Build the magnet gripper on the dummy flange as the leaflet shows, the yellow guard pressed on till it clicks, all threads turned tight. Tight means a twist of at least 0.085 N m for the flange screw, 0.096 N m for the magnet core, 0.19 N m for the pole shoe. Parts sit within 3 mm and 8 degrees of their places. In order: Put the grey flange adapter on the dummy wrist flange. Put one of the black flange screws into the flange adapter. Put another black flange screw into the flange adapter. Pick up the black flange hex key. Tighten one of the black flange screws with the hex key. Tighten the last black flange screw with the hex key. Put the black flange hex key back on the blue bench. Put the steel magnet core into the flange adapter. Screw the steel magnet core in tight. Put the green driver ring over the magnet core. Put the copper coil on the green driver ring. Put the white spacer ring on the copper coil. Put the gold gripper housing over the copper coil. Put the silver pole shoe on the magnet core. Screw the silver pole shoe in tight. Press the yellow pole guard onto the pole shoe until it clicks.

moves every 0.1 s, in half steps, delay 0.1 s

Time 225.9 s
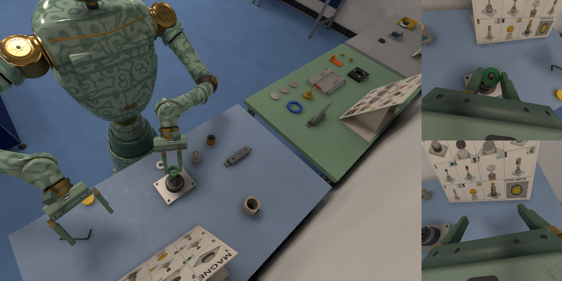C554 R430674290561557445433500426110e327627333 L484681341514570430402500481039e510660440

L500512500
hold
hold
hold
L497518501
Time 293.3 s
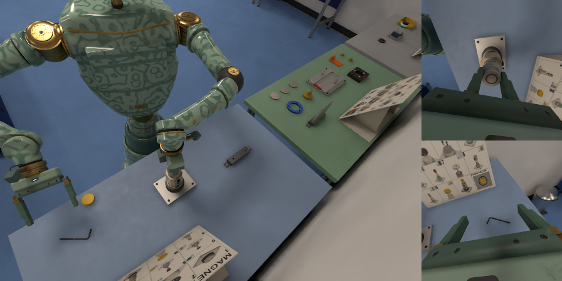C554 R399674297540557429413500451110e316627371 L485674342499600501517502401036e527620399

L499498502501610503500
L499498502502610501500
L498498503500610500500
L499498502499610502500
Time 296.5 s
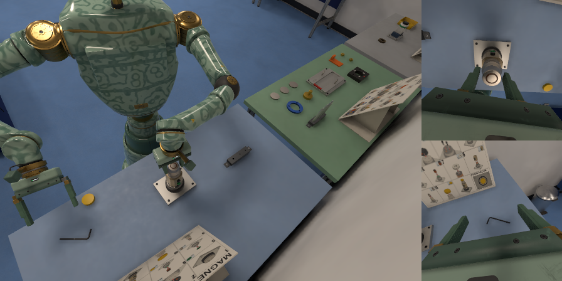C554 R399674298540557429413500451110e316627371 L485674342499600502427500432050e526626400

L499498502500390500500
L499498502500390500500
L500498500500390500500
L502500501501392498500
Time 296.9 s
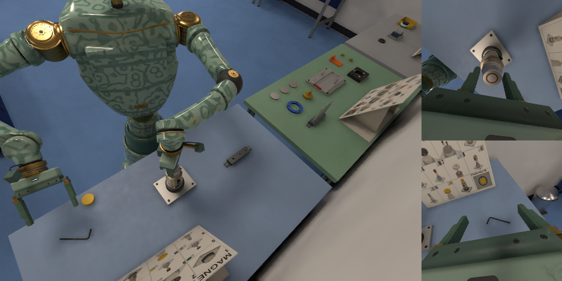C554 R399674298540557429413500451110e316627371 L485674342499600501502501400050e527620399

L502500501501392498500
L499498502500390500500
L499498502500390500500
L499498502500390500500
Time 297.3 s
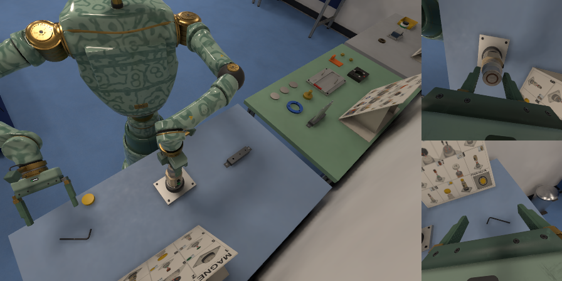C554 R399674298540557429413500451110e316627371 L485674342499600501576501435050e527613399

L499498502500390500500
L500498500500392500500
L500498500500390500500
L499498502500390500500
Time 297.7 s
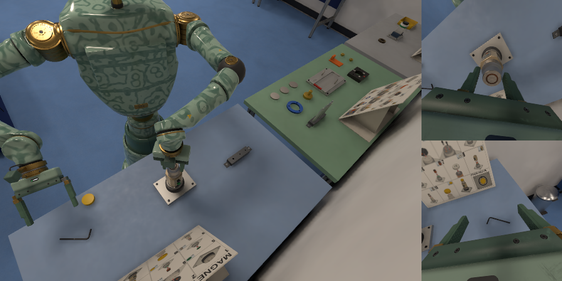C554 R399674298540557429413500451110e316627371 L485674342499600502599500513050e526607399

L499500502500390500500
L499500502500390500500
L501498503500392500500
L502498501500392500500
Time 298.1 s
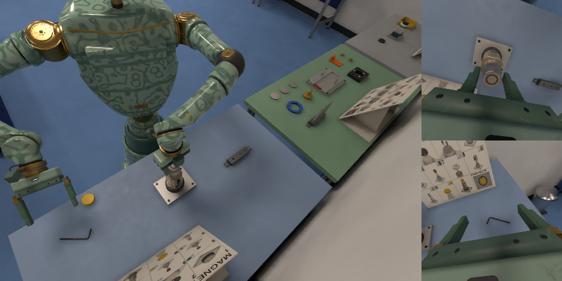C554 R399674298540557429413500451110e316627371 L485674342499600502556499583050e524600399

L499498502500390500500
L499498502498414499500
L500498500498460499500
hold
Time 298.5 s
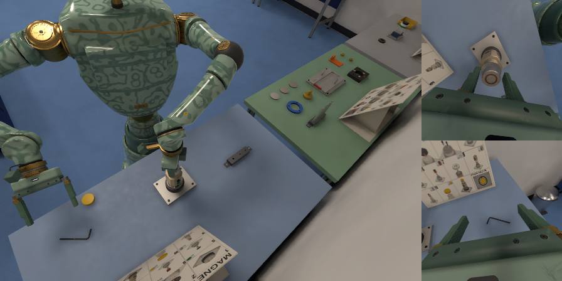C554 R399674298540557429413500451110e316627371 L485674342499600501499499600050e522595399

hold
hold
L499500502500500500460
L501500503500500500460
L501500503500500500460
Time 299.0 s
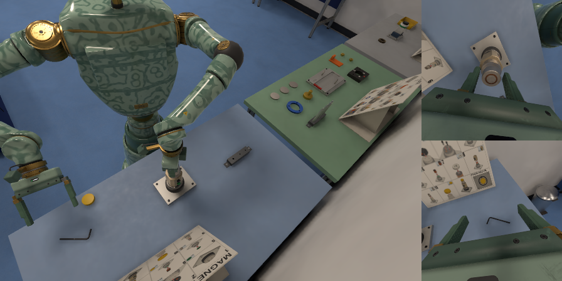C554 R399674297540557429413500451110e316627371 L485674342499600501499499600036e522595399

L501500503500500500490
L501500503500524500490
L501500503500566500490
L501498503502594501500
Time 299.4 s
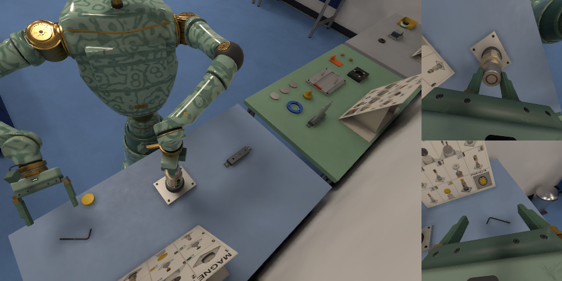C554 R399674297540557429413500451110e316627371 L485674342499600501522499598036e523597399

L501498503502602501500
L499498502500604500500
L500498500502602501500
L500498500502602501500
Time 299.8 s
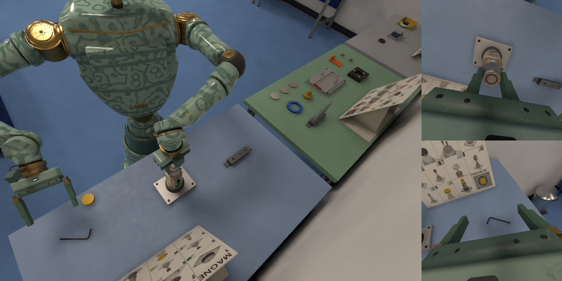C554 R400674298541557429413500451110e316627371 L485674342499600502585500553036e525604399

L500498500500602500500
L500498500499602502500
L500498500501602503500
L498498499500602500500
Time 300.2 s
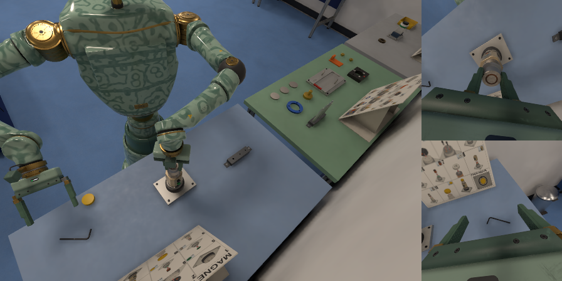C554 R399674298540557429413500451110e316627371 L485674343499600502598501478036e527611399

L497498501499602502500
L497498501501602503500
L497498501502604501500
L497498501499602502500
